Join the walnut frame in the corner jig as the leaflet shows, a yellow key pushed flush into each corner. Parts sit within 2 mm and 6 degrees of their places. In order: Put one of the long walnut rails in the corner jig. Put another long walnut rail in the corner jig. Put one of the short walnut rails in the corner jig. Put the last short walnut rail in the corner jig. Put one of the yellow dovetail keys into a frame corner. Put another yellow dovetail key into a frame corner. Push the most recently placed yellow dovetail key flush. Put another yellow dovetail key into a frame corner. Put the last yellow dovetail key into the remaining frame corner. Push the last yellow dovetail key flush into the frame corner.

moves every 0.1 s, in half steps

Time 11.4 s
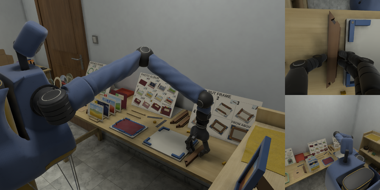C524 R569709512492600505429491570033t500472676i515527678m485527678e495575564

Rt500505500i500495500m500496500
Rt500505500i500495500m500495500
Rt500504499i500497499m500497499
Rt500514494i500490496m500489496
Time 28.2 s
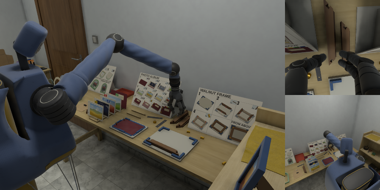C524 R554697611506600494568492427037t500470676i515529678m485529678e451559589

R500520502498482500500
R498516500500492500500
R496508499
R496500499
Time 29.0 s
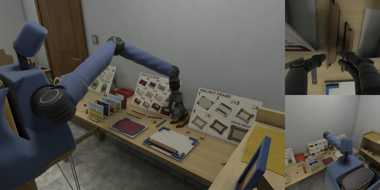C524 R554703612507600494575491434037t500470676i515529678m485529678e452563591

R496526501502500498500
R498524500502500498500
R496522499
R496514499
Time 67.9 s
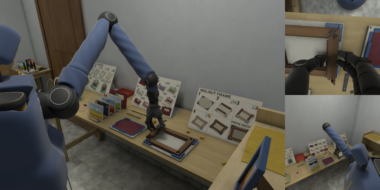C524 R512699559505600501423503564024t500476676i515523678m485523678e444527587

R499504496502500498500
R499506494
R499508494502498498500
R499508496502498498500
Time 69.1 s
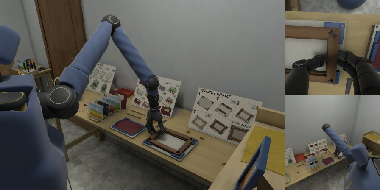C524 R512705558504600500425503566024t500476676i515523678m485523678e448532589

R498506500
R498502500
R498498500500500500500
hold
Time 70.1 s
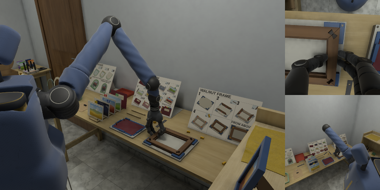C524 R512706559502600498424503565027t500475676i515525678m485525678e448533590

Rt500496500i500504500m500505500
Rt500493500i500505500m500505500
R500498498t500493500i500504500m500504500
Rt500497500
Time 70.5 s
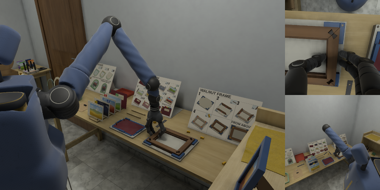C524 R512707559502600498424503565040t500467676i515530678m485530678e448533590

hold
Rt500501500
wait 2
R498480498
R501462494502500498500t500504500i500496500m500495500e494476489
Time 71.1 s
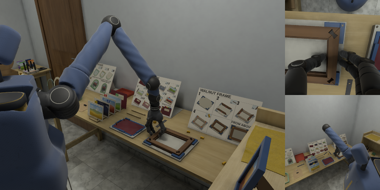C524 R513704559503600498424503565041t500467676i515531678m485531678e448532590

R517446480510502485500t500511500i500489500m500489500e495464479
R541440460519504473500t500506499i500495499m500495499
R562452441525506459500t500502500i500498500m500497500
R580468432528508452500t500501500i500499500m500498500
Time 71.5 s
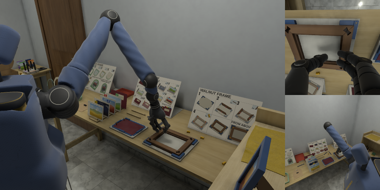C524 R523694550525596512428510569027t500474676i515524678m485524678e448524584

R589480425526508450500t500511497i500491498m500491498
R593486424520510453500t500502500i500498500m500497500e592534472
R594490422513510459500t500503499i500497499m500496499
R594490422507512467500t500510497i500492498m500491497
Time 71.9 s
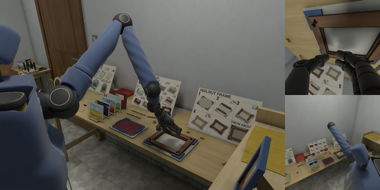C524 R544691535553582520438522575016t500480675i515519677m485518677e466529578

R595492422504512476500t500501500i500499500m500499500
R597496422500512486500t500505499i500496499m500496499
R599498423496512497500t500493503i500505502m500506502
R599500423492512509500i500504502e557532471
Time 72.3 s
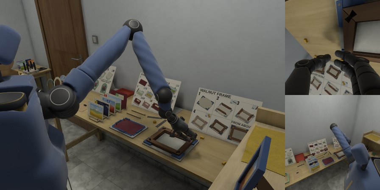C524 R566691518560579515446526580012t500482675i515518677m485516677e480538573

R599502425490510523500
R601504427491510533500
R603506427491512543500
R600512429490510549500
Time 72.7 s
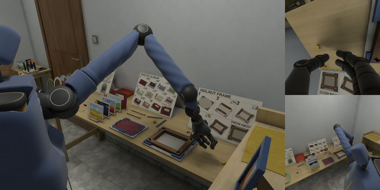C524 R585693505541591506446519582018t500479676i515520678m485520678e494543563

R589514435492508549500
R574518445494508548500
R555520458496506540500
R540522468497504530500
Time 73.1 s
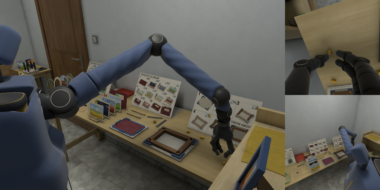C524 R602698492505600500447503585019t500479676i515520678m485520678e513555546

R522520479499502516500
R510516489501500506500
R503506496500500502500
hold
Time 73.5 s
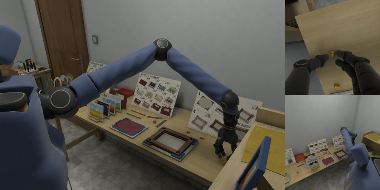C524 R604701491499600499447500585019t500479676i515520678m485520678e518560539

R498498498
hold
hold
hold
R498510500
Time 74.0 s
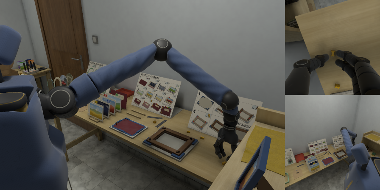C524 R604702490499600499448500585019t500479676i515520678m485520678e518560539

R498524500502500500500
R498532500
R498530500
R498522498
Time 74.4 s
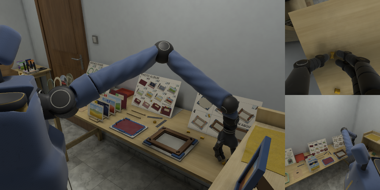C524 R604708491499600500447499585019t500479676i515520678m485520678e520563537

R498514498
R498506500
hold
hold
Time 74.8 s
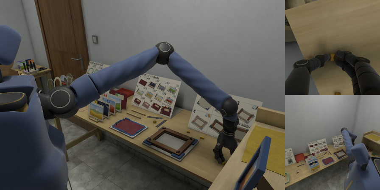C524 R604710491499600500448500585019t500479676i515520678m485520678e521564537

hold
R498496498t500501500i500499500
R498496498500500498500t500503499i500497499m500498500
Rt500505500i500495500m500496500
hold
R498496498t500504500i500496500m500496500
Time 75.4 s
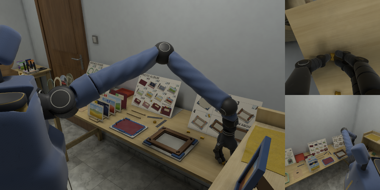C524 R604710491500600500448500585012t500482676i515517678m485517678e521564537

Rt500504500i500495500m500496500
Rt500504500i500495500m500496500
Rt500499500i500499500m500501500
Rt500503498i500498498m500499499
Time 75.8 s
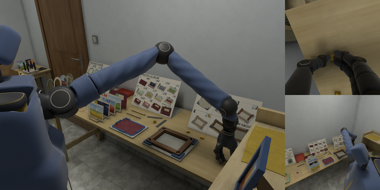C524 R604710491500600500448500585007t500484677i515513679m485514678e521564537

Rt500504498i500497498m500497499
Rt500505498
hold
Rt500504499
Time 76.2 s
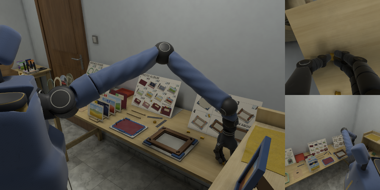C524 R604710491500600500448500585006t500485676i515513678m485514678e521564537

hold
R498494498
R498482498
R496466499500500498500
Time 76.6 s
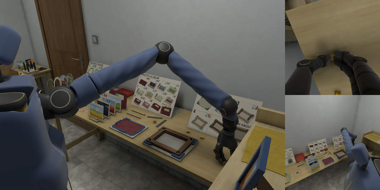C524 R604709491500600500448500585006t500485676i515513678m485514678e520563537

R488442502502502490500
R475424504501504478500
R458432511504508462500
R441456517506512450500
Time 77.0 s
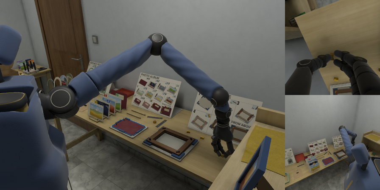C524 R600696492516599502451506587006t500485676i515513678m485514678e510552548

R430472517509514445500
R424480518511514445500
R411486522514516448500
R397488526519518456500
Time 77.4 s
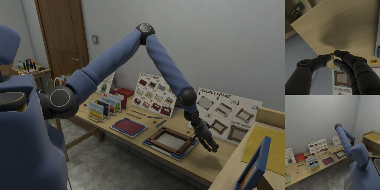C524 R585691497553584505466516593006t500485676i515513678m485514678e496541559

R388492531520518479500
R389498533520518503500
R400504533514518529500
R410510532509516546500e467460503
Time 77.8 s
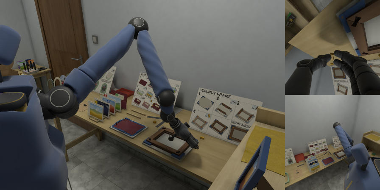C524 R564691503559580508478506597006t500485676i515513678m485514678e487533563

R427514529503516555500e478468497
R442516521499514559500e491484494
R455516517495512554500
R463516514495508546500
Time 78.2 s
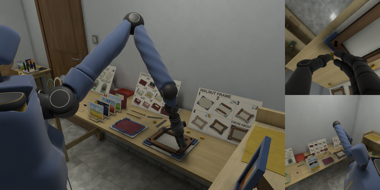C524 R547695509522597504489499599006t500485676i515513678m485514678e482528563

R472520510494506538500
R479522505495506530500
R488520502497504520500
R494514501498502510500
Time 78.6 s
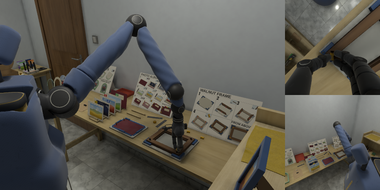C524 R542700511502600500494500600006t500485676i515513678m485514678e486531562

R496508499499500504500
hold
hold
hold
R500498498
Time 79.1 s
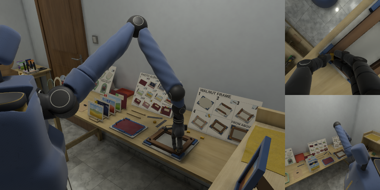C524 R542701511500600499494501600006t500485676i515513678m485514678e487532562

R500500498
R500502498498498498500
hold
R498500498500500500500
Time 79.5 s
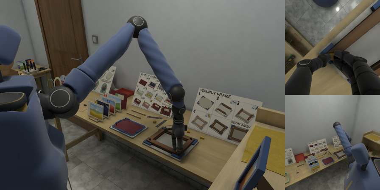C524 R542702511501600498493502600006t500485676i515513678m485514678e487532562

R499500496t500503499i500498500m500498499
Rt500501500i500499500m500499500
Rt500499500i500501500m500501500
Rt500498500i500502500m500502500
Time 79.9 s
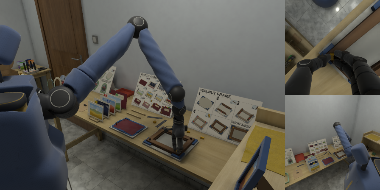C524 R542702511500600499493501600007t500485677i515514678m485514678e487533562

Rt500498500i500503500m500503500
R498498498m500502500
Rt500498500
Rt500499500
hold
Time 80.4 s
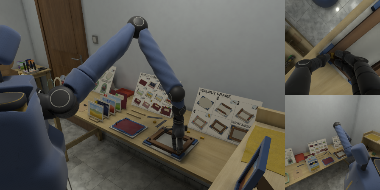C524 R542702511500600499493501600013t500482677i515517678m485517678e487533562

Ri500501500
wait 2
R498494510t500497500i500504500m500503500
R497492520t500496500
R496494524t500497500
R497498522t500499500i500501500
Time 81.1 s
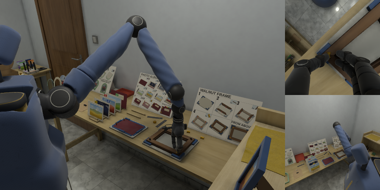C524 R542702514500600499493501600018t500479677i515520678m485519678e485532563

R498504512
R498506502
hold
hold
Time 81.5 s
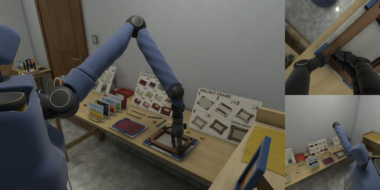C524 R542703516500600498493502600019t500479676i515520678m485520678e485532564

R498484498
R502468498503498496500
R523458498505486481500
R543460497506472464500
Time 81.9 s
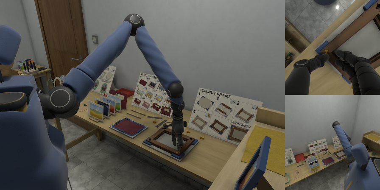C524 R544698517506600500489500599019t500478677i515520678m485520678e482529565

R557468499505464456500e490500511
R565476498504462452500
R571482497500460451500
R573486498493458452500
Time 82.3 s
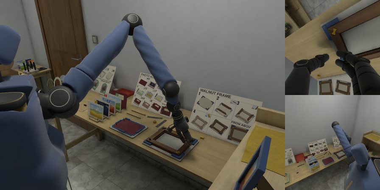C524 R558693517537593508463506593019t500478677i515520678m485520678e481530567

R581488501487458455500
R587490500480458458500
R595492499475456464500
R599494500470454471500e535558508
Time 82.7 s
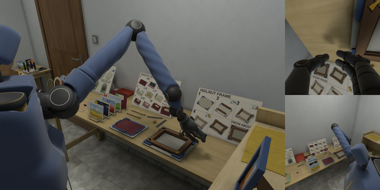C524 R575691517556582512444528578019t500478677i515520678m485520678e485540570

R605496501466452484500
R607496501462454496500
R605498501463454506500
R601502502463456516500
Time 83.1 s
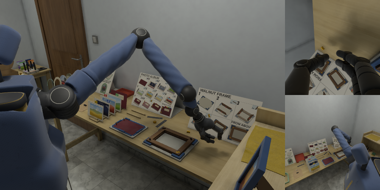C524 R600691518557581511422549539019t500478677i515520678m485520678e492551571

R595504501468458525500
R589506502471460532500
R581508501476460537500
R573510500480462539500
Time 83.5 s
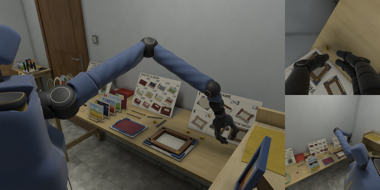C524 R619693519534594506406534503019t500478677i515520678m485520678e504563563

R563512498484468536500
R553514500489472533500
R542516501493476529500
R535520497496482526500
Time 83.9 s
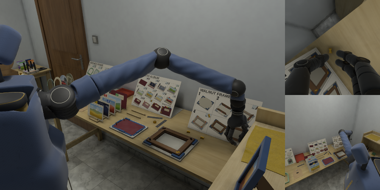C524 R630697519510599500402510481019t500478677i515520678m485520678e521575543

R525520498499488516500
R512518498501492508500
R502510500
hold
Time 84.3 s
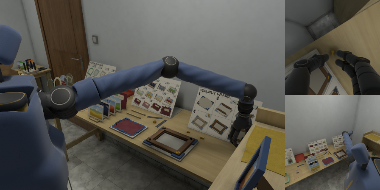C524 R635701519499600499404499473019t500478677i515520678m485520678e527582532

hold
hold
hold
R499512496
